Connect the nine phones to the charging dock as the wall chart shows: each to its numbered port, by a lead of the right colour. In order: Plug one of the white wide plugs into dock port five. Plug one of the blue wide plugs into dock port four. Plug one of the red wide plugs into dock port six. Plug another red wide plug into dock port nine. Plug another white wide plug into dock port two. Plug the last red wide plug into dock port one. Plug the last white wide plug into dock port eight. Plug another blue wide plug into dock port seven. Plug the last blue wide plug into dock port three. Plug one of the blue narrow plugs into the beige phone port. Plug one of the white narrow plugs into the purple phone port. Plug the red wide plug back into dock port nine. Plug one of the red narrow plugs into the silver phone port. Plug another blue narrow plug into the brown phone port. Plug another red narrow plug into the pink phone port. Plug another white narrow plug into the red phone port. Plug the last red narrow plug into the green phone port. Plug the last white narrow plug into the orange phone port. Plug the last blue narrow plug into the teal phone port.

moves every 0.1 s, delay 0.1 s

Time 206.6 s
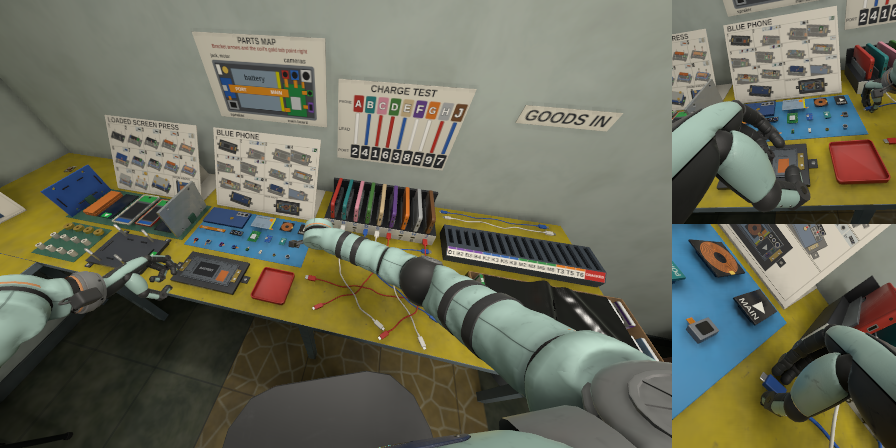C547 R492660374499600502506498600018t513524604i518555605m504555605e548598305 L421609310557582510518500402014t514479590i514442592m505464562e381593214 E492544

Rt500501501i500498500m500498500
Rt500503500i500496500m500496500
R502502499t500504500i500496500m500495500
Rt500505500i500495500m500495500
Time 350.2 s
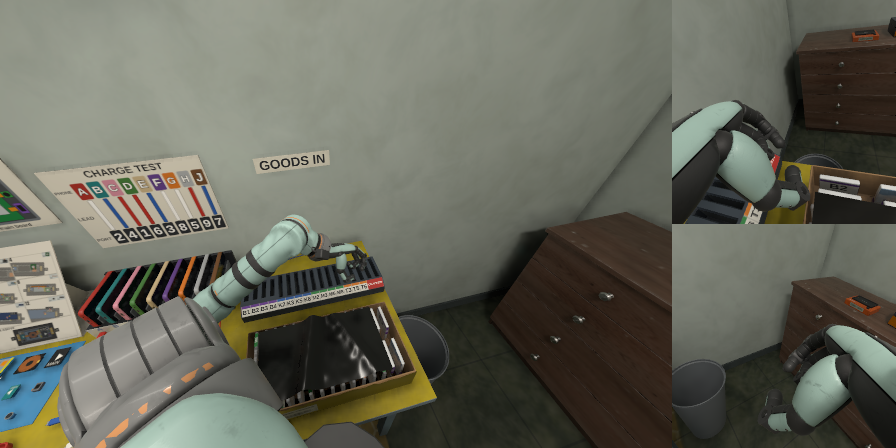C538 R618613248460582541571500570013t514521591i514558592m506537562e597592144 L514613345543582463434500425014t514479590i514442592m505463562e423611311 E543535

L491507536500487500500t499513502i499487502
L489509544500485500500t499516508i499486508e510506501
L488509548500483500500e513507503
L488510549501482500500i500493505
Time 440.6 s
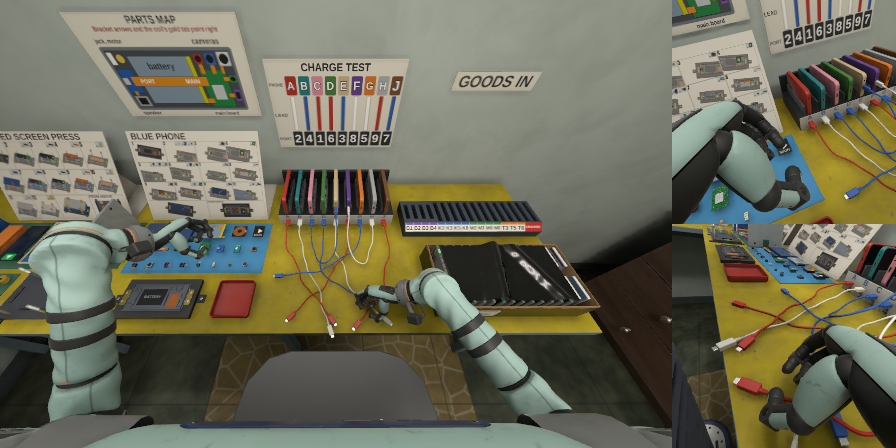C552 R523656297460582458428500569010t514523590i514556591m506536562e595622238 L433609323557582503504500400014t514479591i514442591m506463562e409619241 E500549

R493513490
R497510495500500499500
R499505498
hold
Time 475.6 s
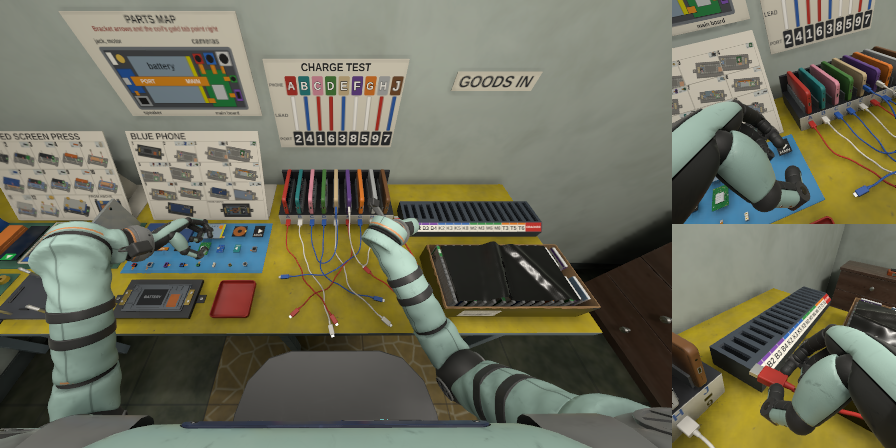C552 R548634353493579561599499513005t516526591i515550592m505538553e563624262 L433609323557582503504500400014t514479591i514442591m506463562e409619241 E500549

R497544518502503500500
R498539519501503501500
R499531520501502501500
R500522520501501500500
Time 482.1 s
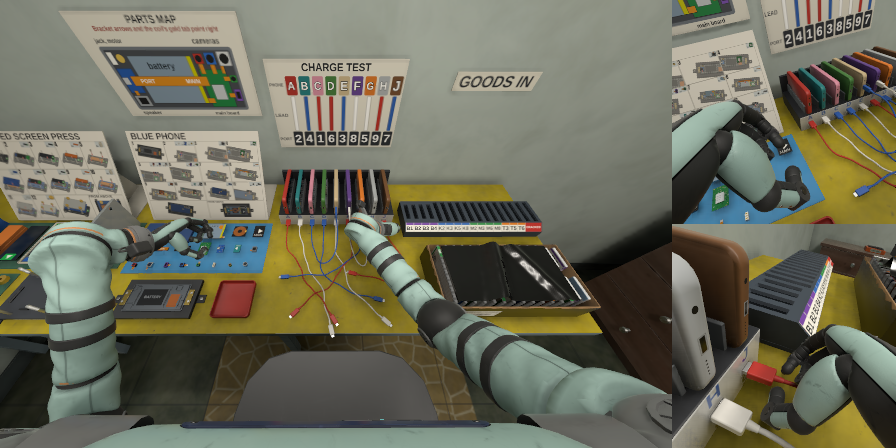C552 R547658370503582557600501495006t514526590i515552592m505536561e555614280 L433609323557582503504500400014t514479591i514442591m506463562e409619241 E500549

Rm500500501
R500499499t500502500i500497500
R499498499500501500500
R499498499t500503500i500499500
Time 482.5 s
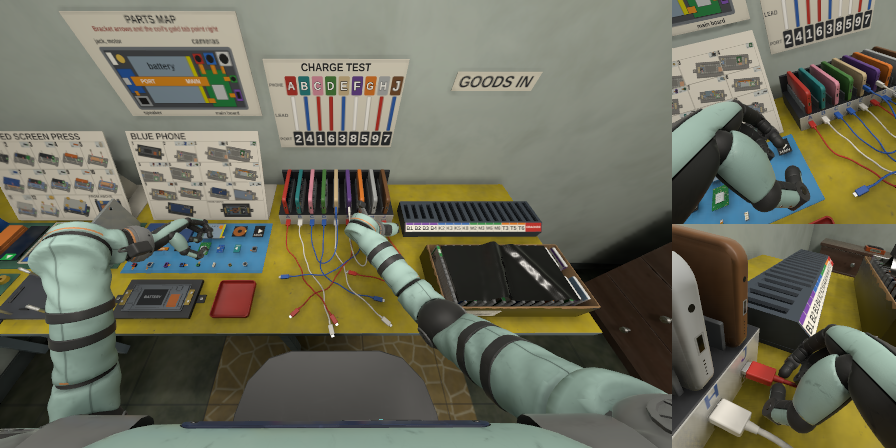C552 R547658370503582557600501495002t514528590i515549592m505536562e555614280 L433609323557582503504500400014t514479591i514442591m506463562e409619241 E500549

R499498499501501500500t501503498i501495498m500500499
R499498501t501509495i502490494m500500498
R500498502t502512493i503487492m500500497
R500498503t500500501i500503501m500500501e502496507
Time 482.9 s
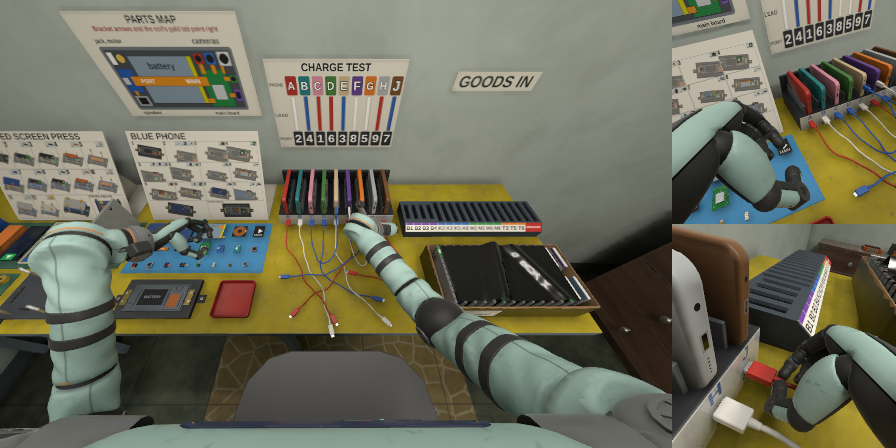C552 R546658370504582557600500493000t515531589i516545590m505536561e554613281 L433609323557582503504500400014t514479591i514442591m506463562e409619241 E500549

R500498504500500500500t500499502i499503502
R501499506i499504502
R501499507t500499502
R501498508t501499502
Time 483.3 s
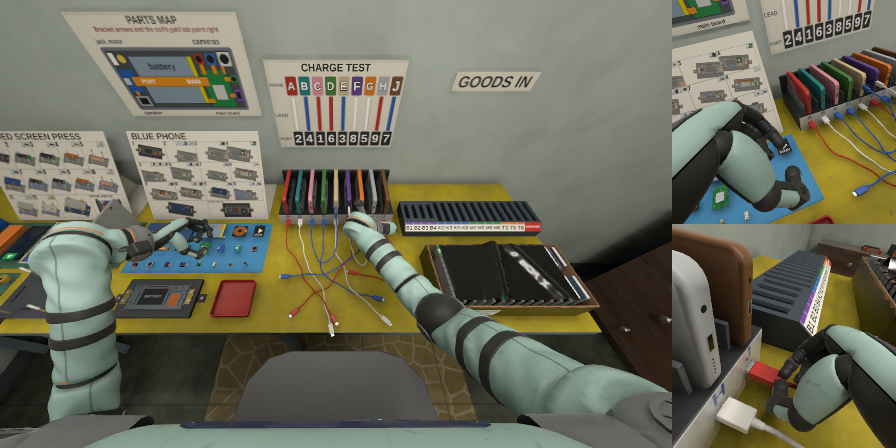C552 R546657372504582557600500493000t514532590i515548591m505536562e554612284 L433609323557582503504501400014t514479591i514442591m506463562e409619242 E500549

R501499507
R502499508
R502500509t502498502
Rt503498502i500500502
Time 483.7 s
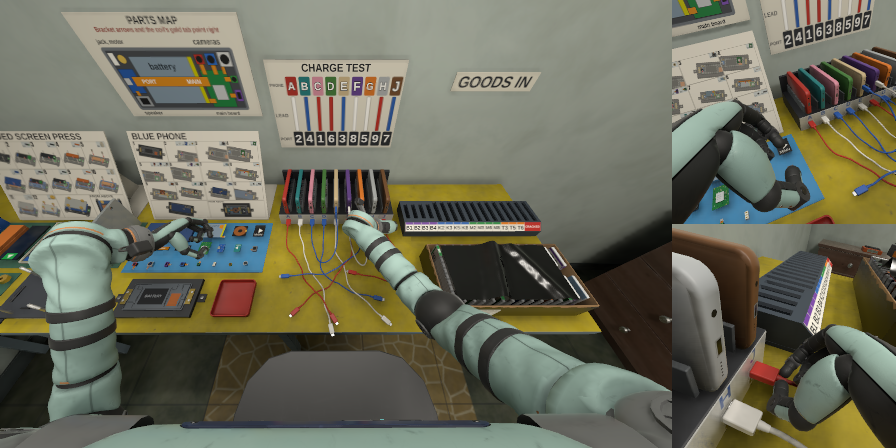C552 R546657373504582557600500493000t513532590i515549591m505536562e554611285 L433609323557582503504501400014t514479591i514442591m506463562e409619242 E500549

hold
Rt502501500i500499501
Rt502504498i501496499m500500498
R501500508t502506497i501495498
R501499504t502501498i500498499
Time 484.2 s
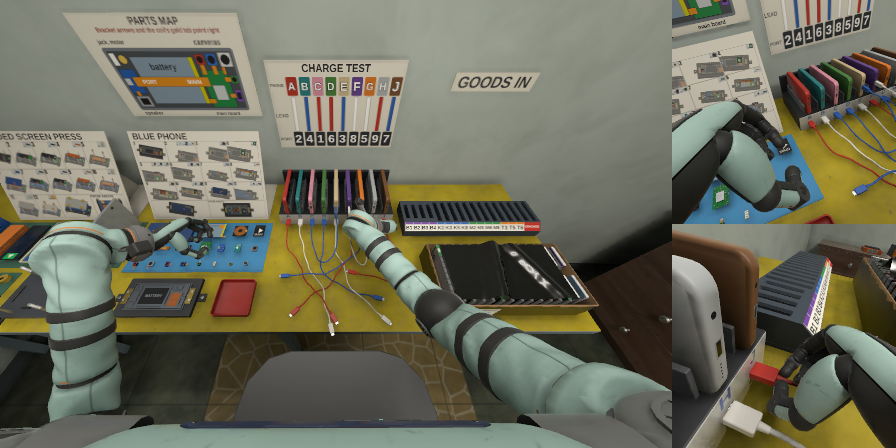C552 R546657373504582557600500493000t513533590i515548590m505536562e554611286 L433609323557582503504501400014t514479591i514442591m506463562e409620242 E500549

R500499500500500500500t501493501i499505501m500500501
R500499499t501488502i499509501
R500497498t500487503i498510501m500500502
R500487492t501487503i499509501
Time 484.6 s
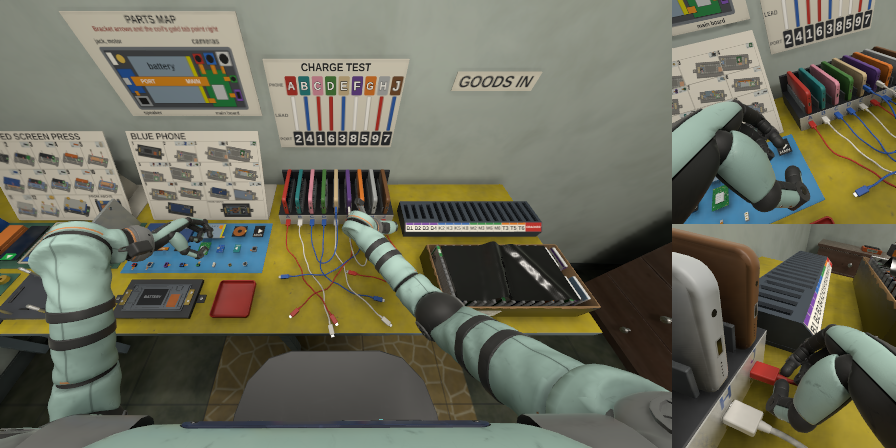C552 R546657371504582557600500493001t514530589i515552590m505536561e554612283 L433609323557582503504500400014t514479591i514442591m506463562e409619241 E500549

R500477485501499500500t500495500i499503500
R499472481501494500500t500499499
R498470480500488500500i500499500
R498470482500484499500t500501500e521512481
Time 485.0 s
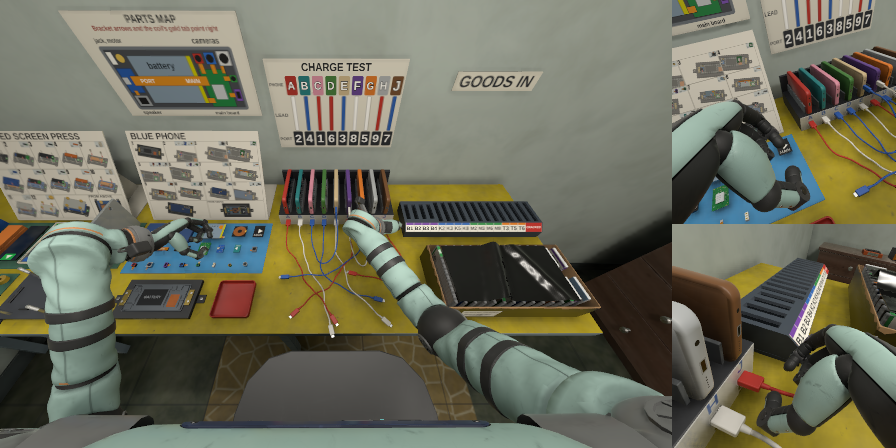C552 R545649366502582558600500497015t514520591i514559591m505536563e556617276 L433609323557582503504500400014t514479591i514442591m506463562e409619240 E500549

R498471483500482499500t500501500e525509485
R497472482500481500500
R496474481500481500500
R494478478500481500500
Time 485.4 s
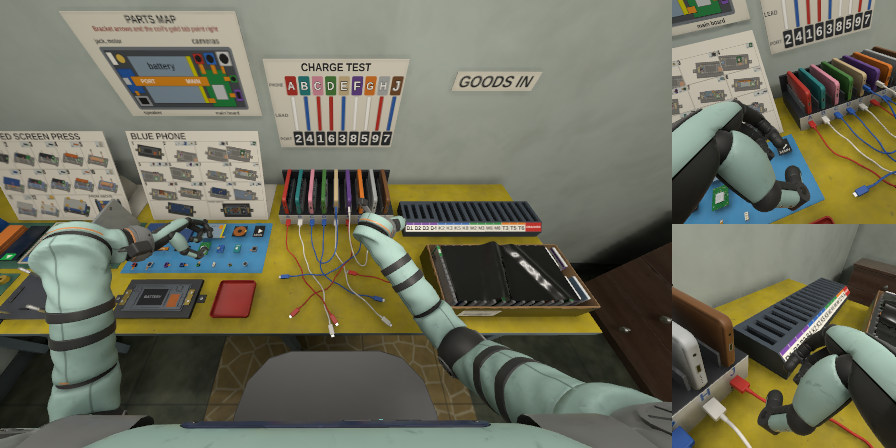C552 R543635358485582556596500526014t514521590i514558591m505536563e568622267 L433609323557582503504500400014t514479591i514442591m506463562e409619241 E500549

R492484474500481500500e523504484
R491491471500481500500e526503483
R492497471500481500500e528502482
R492503471499481500500e530499483
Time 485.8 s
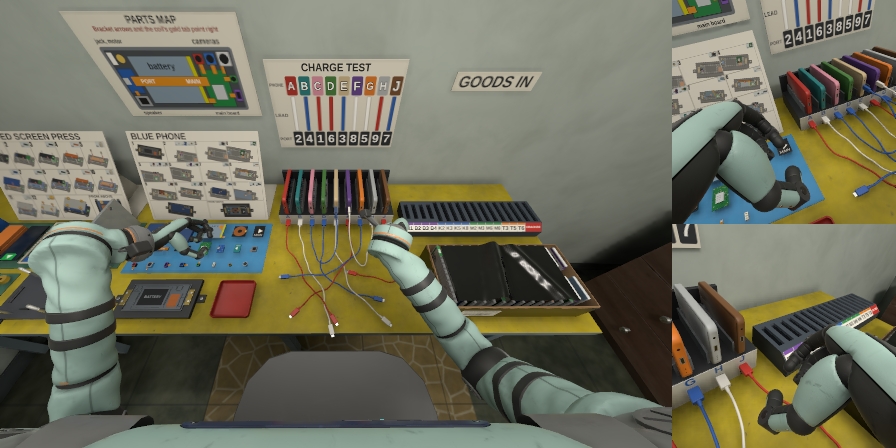C552 R539630346470582549585499553014t514521590i514558591m505536563e579623259 L433609323557582503504500400014t514479591i514442591m506463562e409619241 E500549

R492509472499481500500e533496484
R492516475500481500500e536492486
R493521478500481500500e537489489
R494524481499481501500e536486493
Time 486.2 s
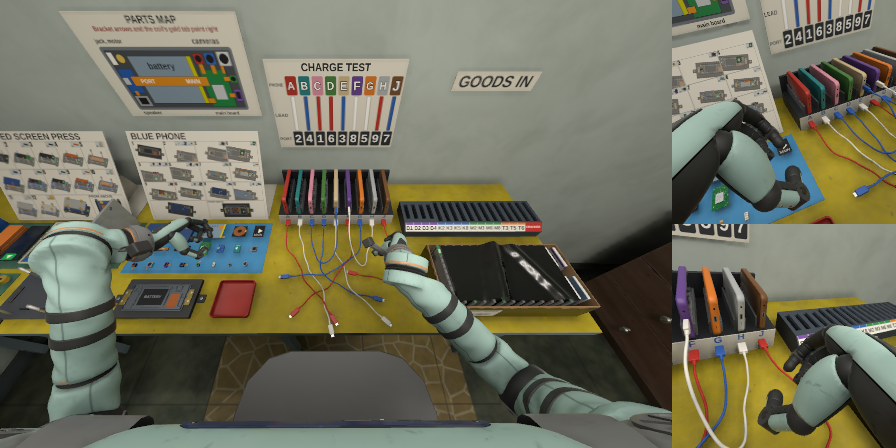C552 R535634336459582540569499572014t514521590i514558591m505536563e589622254 L433609323557582503504500400014t514479591i514442591m506463562e409619241 E500549

R495526483499481501500e533484497
R494527486500481500500e528484501
R492527490500482500500e522485506
R491525495499484500500e513489510
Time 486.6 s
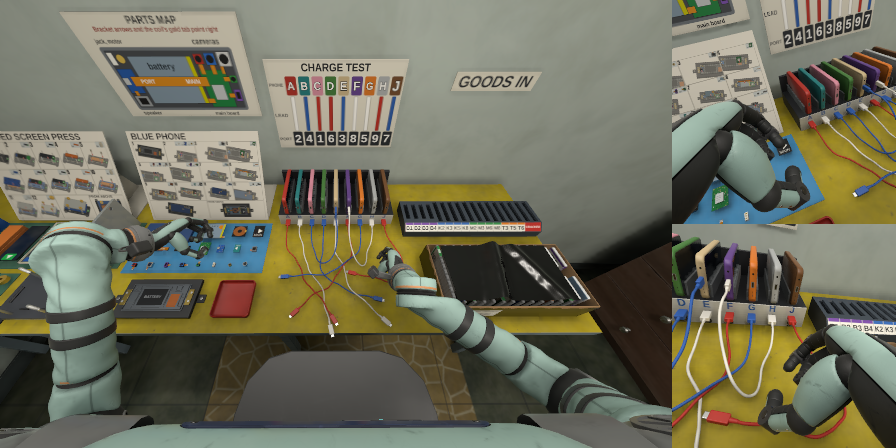C552 R530647328449582525543499590014t514521590i514558591m505536563e605614253 L433609323557582503504500400014t514479591i514442591m506463562e409619241 E500549

R491520500500487500500e506493511
R494512501500493501500e502497508
hold
hold
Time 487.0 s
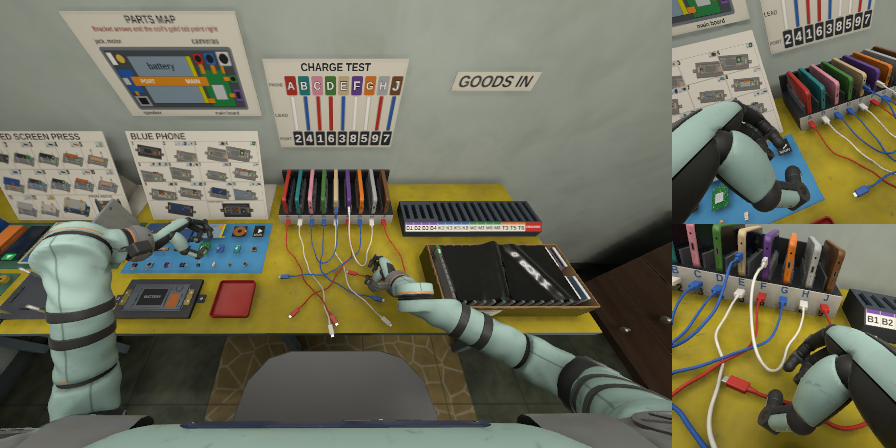C552 R527654327445582517529499596014t514521590i514558591m505536563e606613256 L433609323557582503504500400014t514479591i514442591m506463562e409619241 E500549

hold
hold
R490504502500499500500t500502500i500498500
R480509505t500504499i500496499m500500499
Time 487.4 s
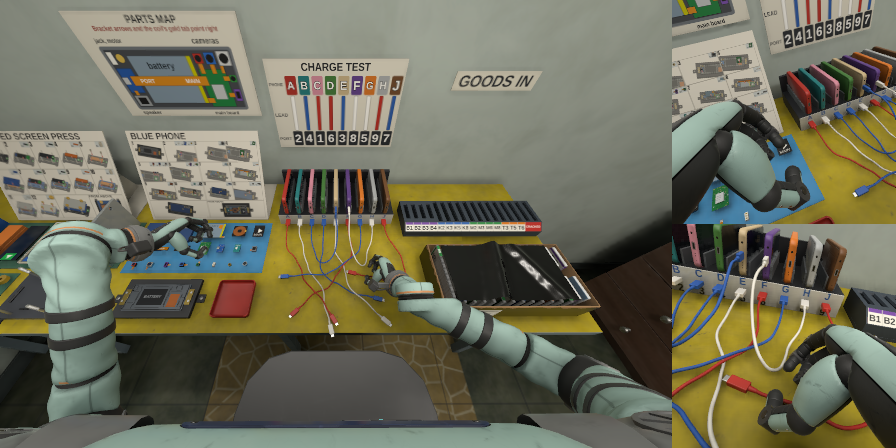C552 R527654327445582517528499596014t514521590i514558591m505536563e606612256 L433609323557582503504500400014t514479591i514442591m506463562e409619241 E500549

R479512506500499500500t500501500i500498500m500501500
R482514504499498500500t501505498i501495498m500500499
R488512502t501511496i502490496m500500497
R495509500t501500500i500499500m500499500
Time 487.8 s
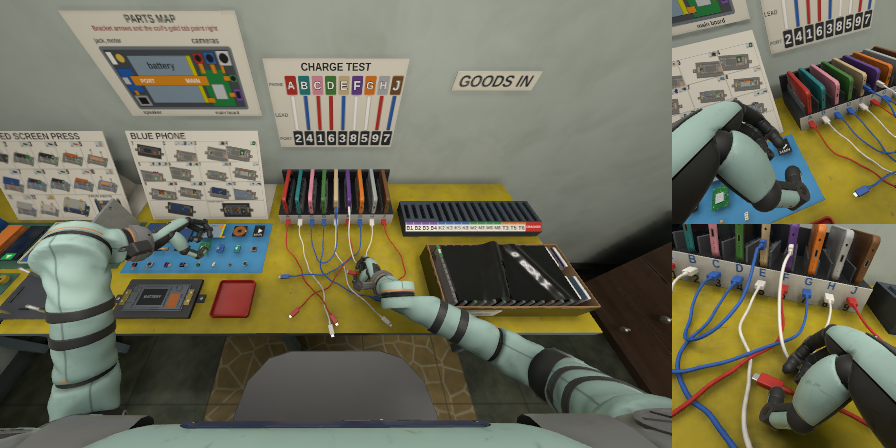C552 R518661330445582514526500597005t515527589i515552589m505537561e598617259 L433609323557582503504500400014t514479591i514442591m506463562e409619241 E500549

R499505499t500496502i499504502m500500501
hold
Rt499495502i499505502
Ri499504502
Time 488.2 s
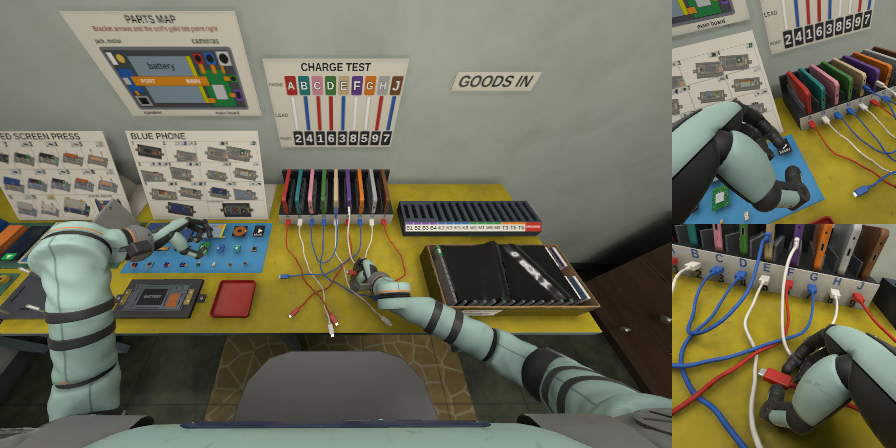C552 R517663330445582515526500597008t515525590i515554590m505536562e597617260 L433609323557582503504500400014t514479591i514442591m506463562e409619241 E500549

Rt499500501i500500502
Rt499503501i500496501
hold
Rt499504500i500495500
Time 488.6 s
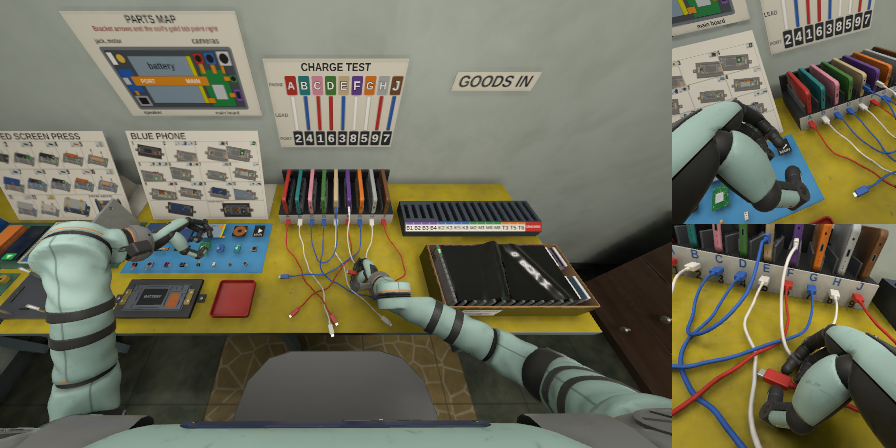C552 R517662330445582515526500597008t515525591i515553592m505537562e597617260 L433609323557582503504500400014t514479591i514442591m506463562e409619241 E500549

Ri500495500
Rt499503500i500495500
Rt499501500i500499500
Rt500505497i501494497m500500499
Rt501513493i503487493m500500497
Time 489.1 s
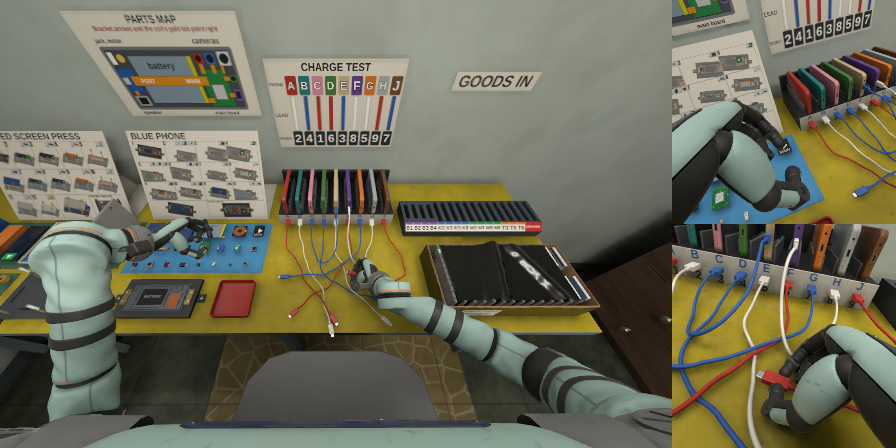C552 R517662330445582515526500597003t515527591i515549592m505537562e597617260 L433609323557582503504500400014t514479591i514442591m506463562e409619241 E500549

Rt502518490i504483489
Rm500500497
R501497499i504483489m500500497
R501492499t501518489e503497502
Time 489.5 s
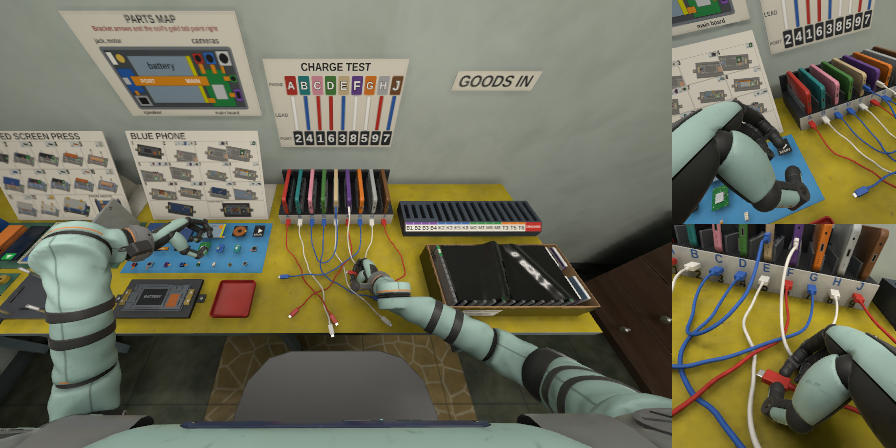C552 R517662330445582515526500597002t516528591i515548591m505537559e597617259 L433609323557582503504500400014t514479591i514442591m506463562e409619241 E500549

R502486499t501517490i504484490m500500497e505495503
R504483498t500513493i502488493e507495502
R507481497t500509496i502491496m500500497e509495500
R508482497e509495500
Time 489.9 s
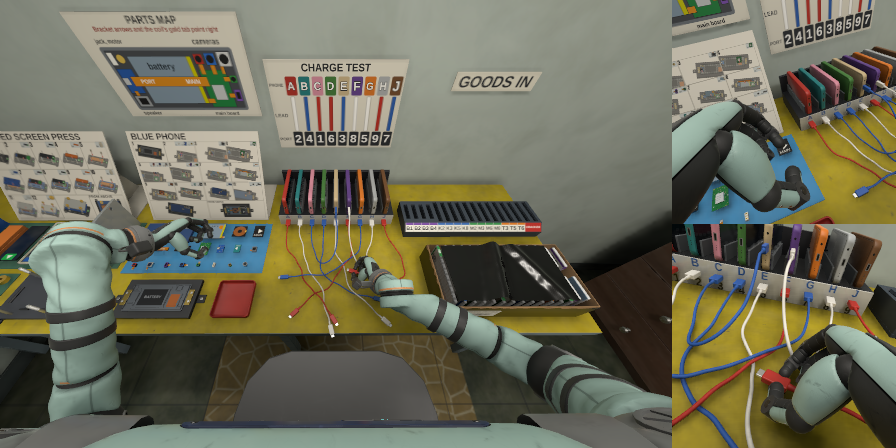C552 R518658330445582515526500597002t516528591i516548592m506537556e599616260 L433609323557582503504500400014t514479591i514442591m506463562e409619241 E500549

R505489498i500491495m500500498e506497500
Rm500501498e502499500
hold
hold
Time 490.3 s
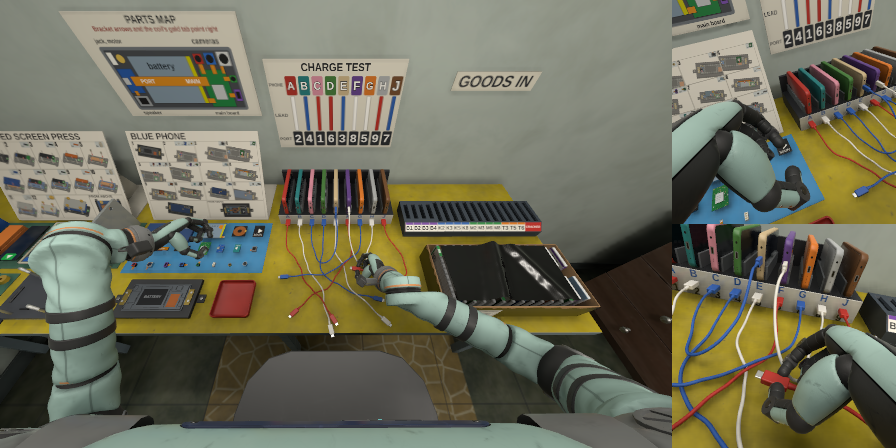C552 R520654329445582515526500597002t515528591i516548592m506537553e601614260 L433609323557582503504500400014t514479591i514442591m506463562e409619241 E500549

R507495492496504502500
R515491484492507503500
R518490481490509504500
R517490481488511506500t500511494i501489493
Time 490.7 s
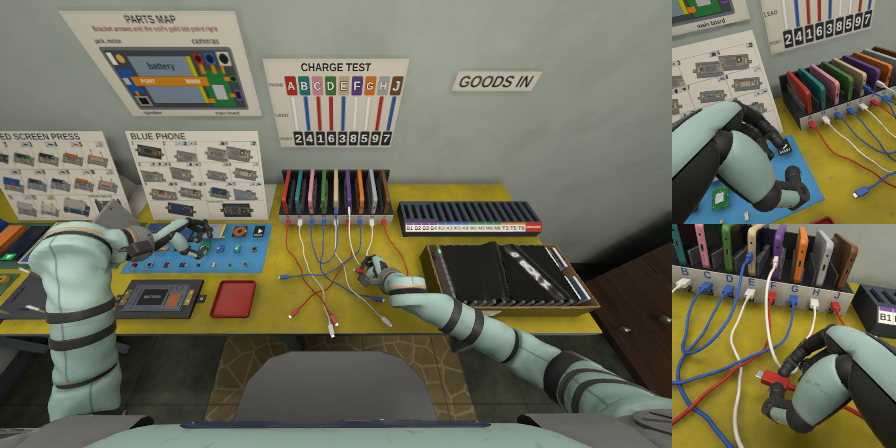C552 R524651325443581512533509594003t515528591i516548592m506538552e604614255 L433609323557582503504500400014t514479591i514442591m506463562e409619241 E500549

R518490481487512506500t501513493i502487492
R518490481488511507500t501514492i501486491e511496485
R518490481488511507500t502516491i498485490e513494485
R519489483488512508500t503518489i502483488e512494485
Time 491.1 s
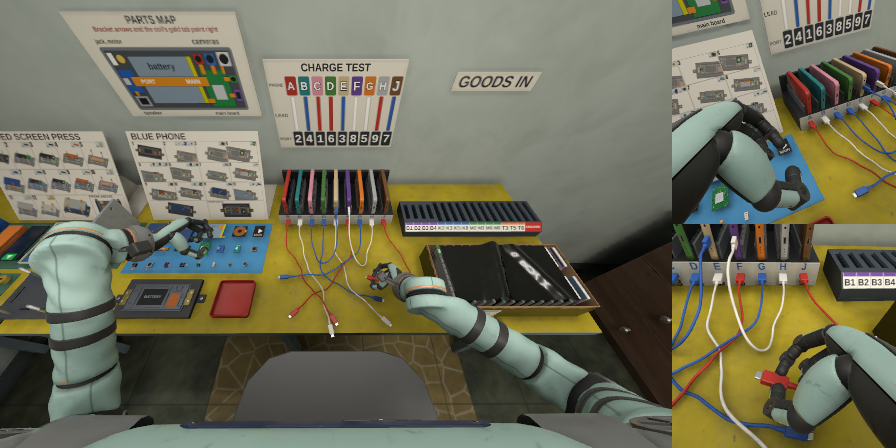C552 R531648318438578508545527585002t514528591i517548592m506538552e607613250 L433609323557582503504500400014t514479591i514442591m506463562e409619241 E500549

R519486487489511509500i504482487
R519484493489511509500
R515484504489511509500t503517490i504484488
R510484515490511510500t502515491i503485490
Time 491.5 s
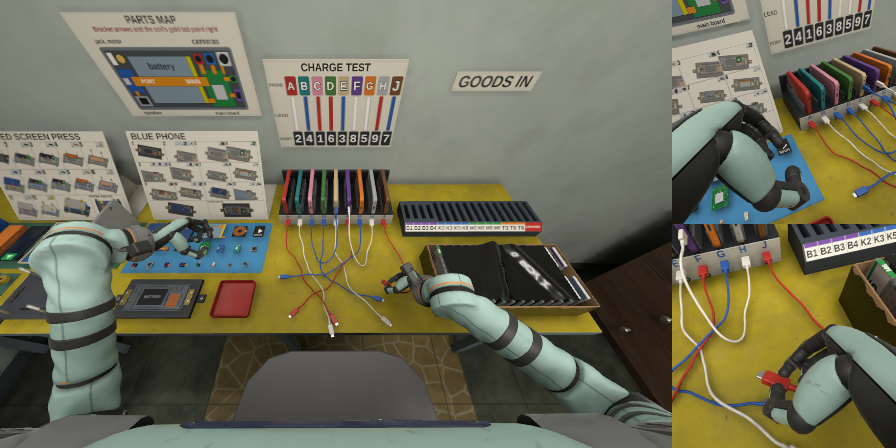C552 R539641313428569507554550568002t515528591i515548592m506538552e614609245 L433609323557582503504500400014t514479591i514442591m506463562e409619241 E500549

R505486521491512510500t501511494i502489493
R501488524491512511500t501510495i502490494
R499490524492511511500t501512494i501488493
R499491524493511511500t502513493i500487492
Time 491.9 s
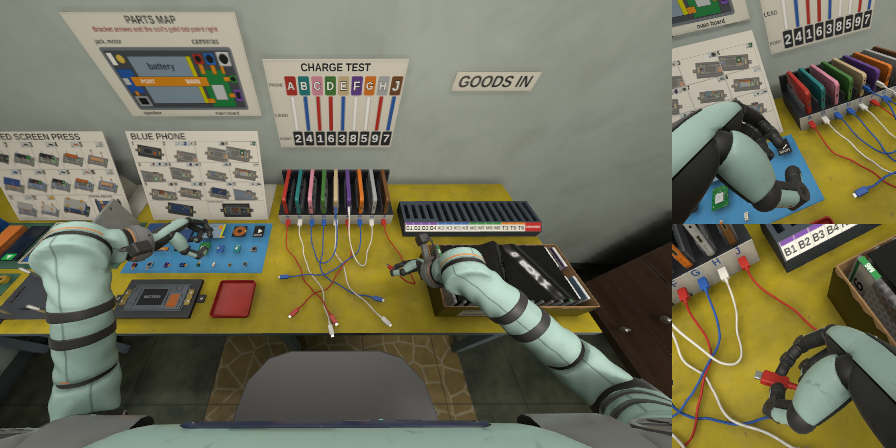C552 R541636321420559510555566552002t515528591i519548592m506538552e613609250 L433609323557582503504500400014t514479591i514442591m506463562e409619241 E500549

R499491524493511512500t502515492i502485490
R498492524494512513500t503517490i504483488
R497495524494512513500t503519489i504482487
R497496524495512513500
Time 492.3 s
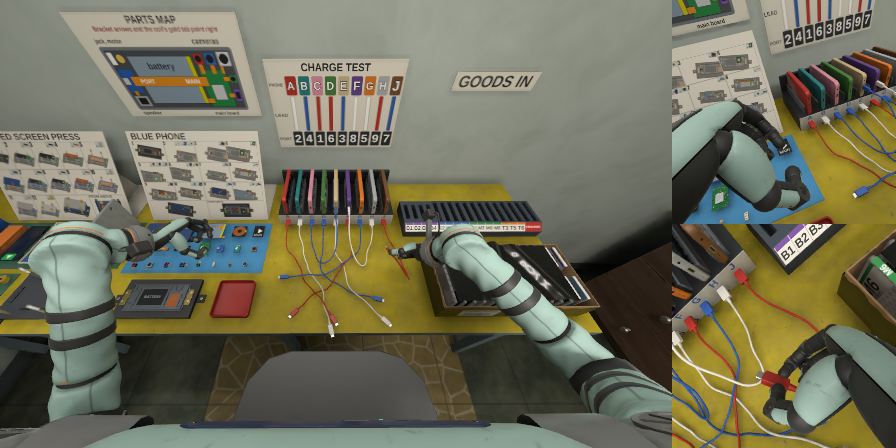C552 R540633334412543520548582532002t514528591i515548593m506538552e609610258 L433609323557582503504500400014t514479591i514442591m506463562e409619241 E500549

R497498524496511513500
R496500525496511513500
R495504524496512513500
R494506523497512513500
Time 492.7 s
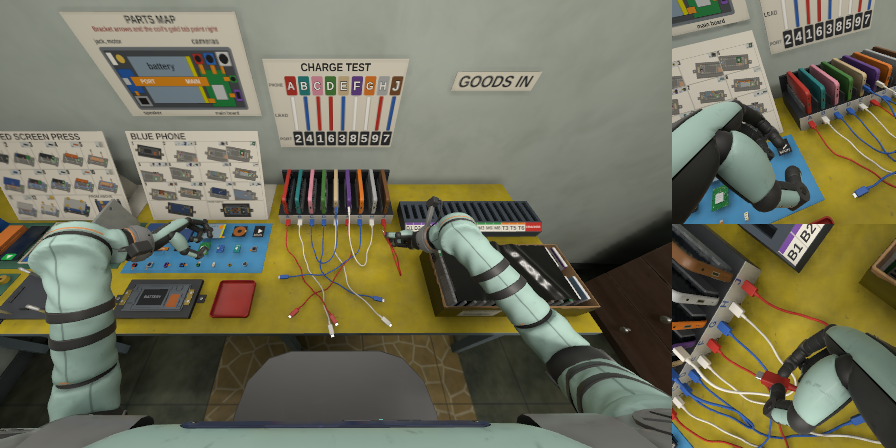C552 R538632345409527533534592519002t514528591i516548593m506538552e603612262 L433609323557582503504500400014t514479591i514442591m506463562e409619241 E500549

R494508522498512514500
R494509522499512514500
R495510522500512514500
R496510522500512513500
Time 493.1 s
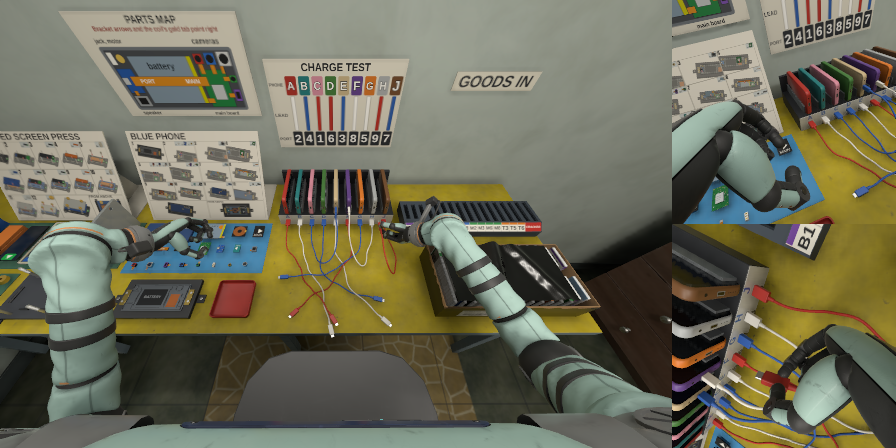C552 R535636356413509548516598511002t514528591i516548593m506538552e594617263 L433609323557582503504500400014t514479591i514442591m506463562e409619241 E500549

R498509523500511512500
R498507523501508510500
R499505519501505505500
R500503514
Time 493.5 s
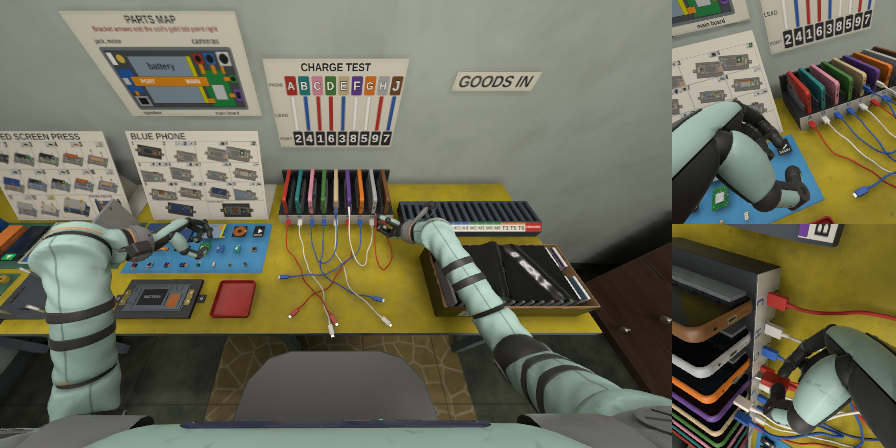C552 R535639366419496559502599510002t514528591i516548593m506538552e588618266 L433609323557582503504500400014t514479591i514442591m506463562e409619241 E500549

R501500507t502517490i503483488
R501499501500500500500t502512493i503487491
Rt501509496i501490494
hold
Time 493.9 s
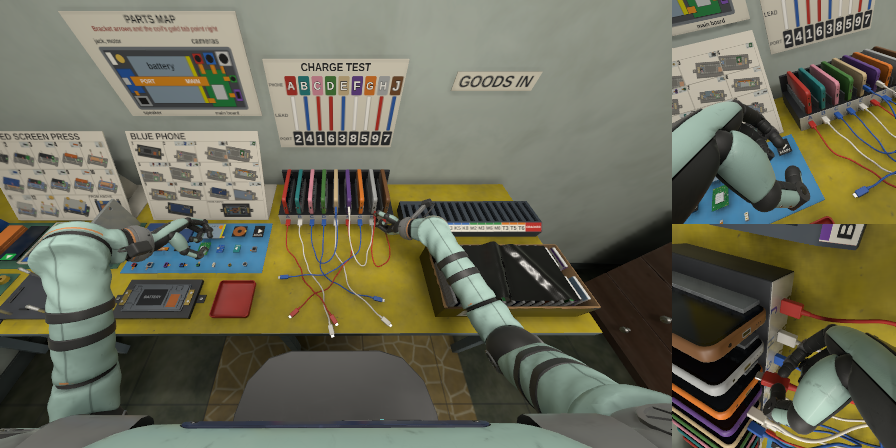C552 R535640370420495560501599510002t514528591i515548593m506538552e586617269 L433609323557582503504500400014t514479591i514442591m506463562e409619241 E500549

hold
R499499504499502499500
R499499509499504499500
R499499508
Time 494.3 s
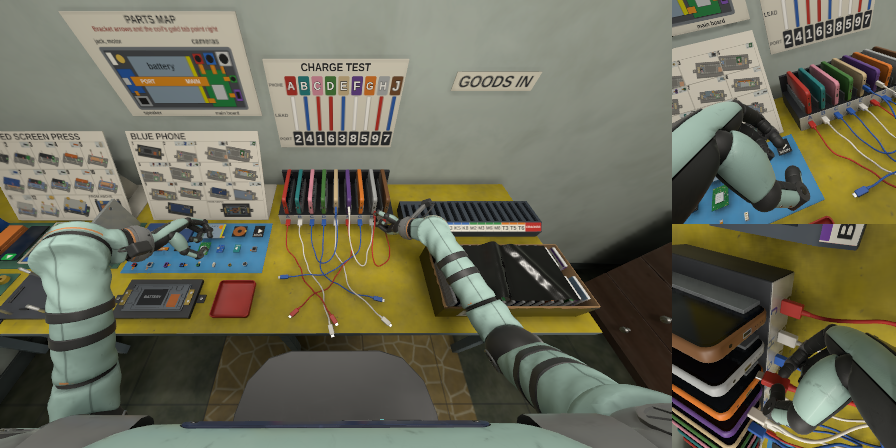C552 R534640371421495561502600509003t514527591i515548593m506538552e586617270 L433609323557582503504500400014t514479591i514442591m506463562e409619241 E500549

R500499504
R499499502
hold
R499500500
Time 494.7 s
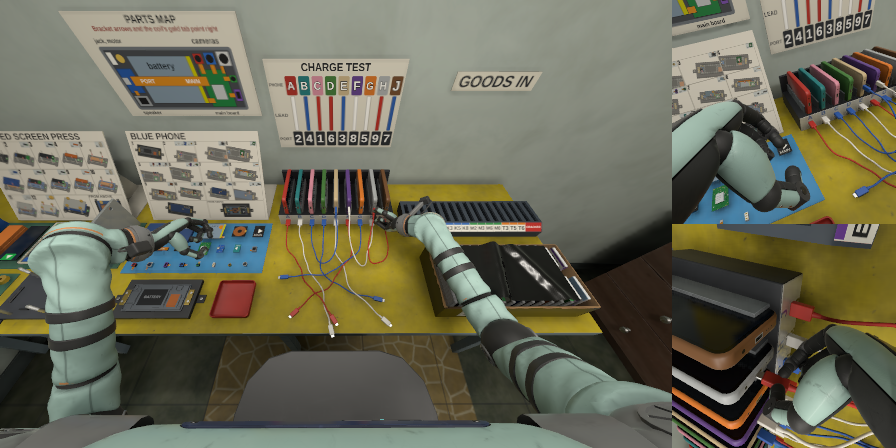C552 R534641374422496563502600509003t514527591i515548593m506538552e584617272 L433609323557582503504500400014t514479591i514442591m506463562e409619241 E500549

R499501500499500500500
R500501500499499500500
R502500500497498499500t502510495i502490493
R502499500493495499500t503512494i503488492
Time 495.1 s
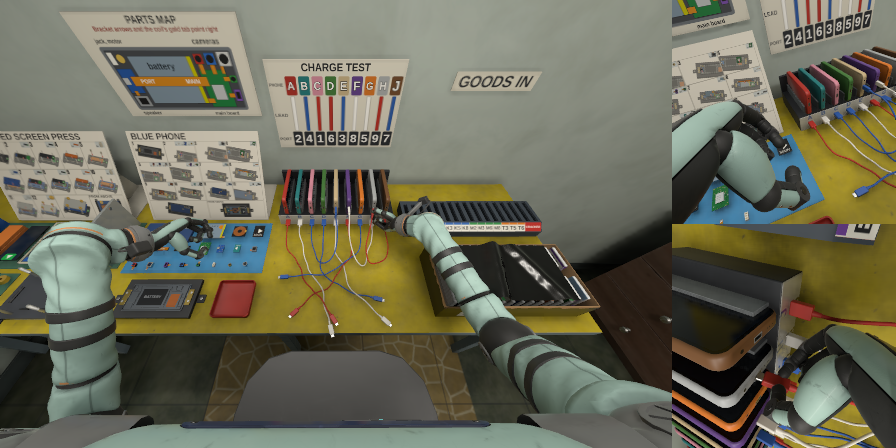C552 R534641374422497562502600508003t513527591i515548593m506538552e584616273 L433609323557582503504500400014t514479591i514442591m506463562e409619241 E500549

R503497500489492500500t503514493i503486491
R503495501488493500500t503516492i503485490
R503494502490496500500t504517490i504484488
R501496501496498500500t504519489i504482487
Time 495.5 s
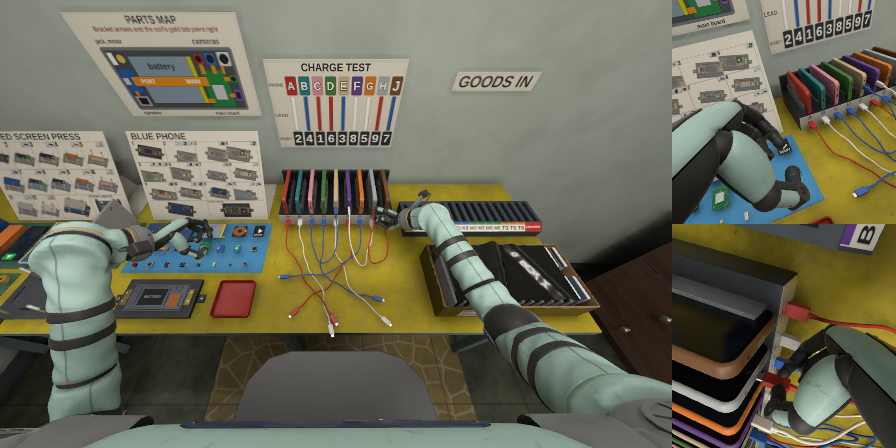C552 R534641374417505555503600495003t513527591i515548592m506538552e586612278 L433609323557582503504500400014t514479591i514442591m506463562e409619241 E500549

R501497501502500500500
hold
hold
hold
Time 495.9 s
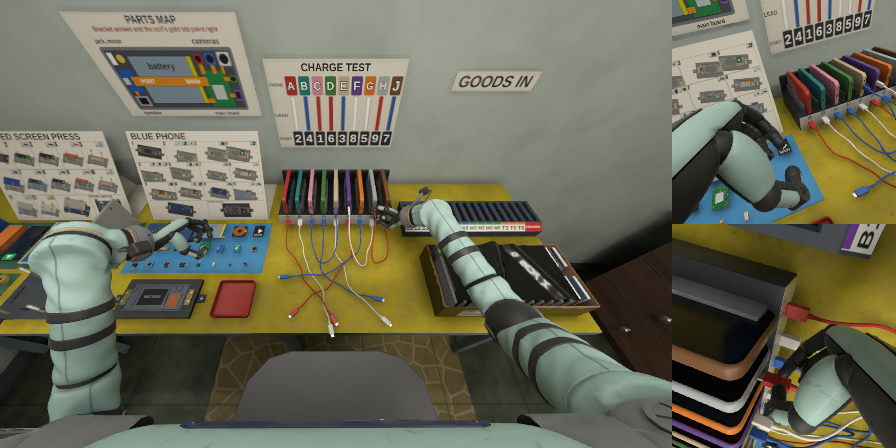C552 R535640374416506554503600493003t513528591i515548592m506538552e587611279 L433609323557582503504500400014t514479591i514442591m506463562e409619241 E500549

Rt504521487i505480484
Rt505526482i506477479
R500498502499500500500i506476478
R500499503498500500500t505527481
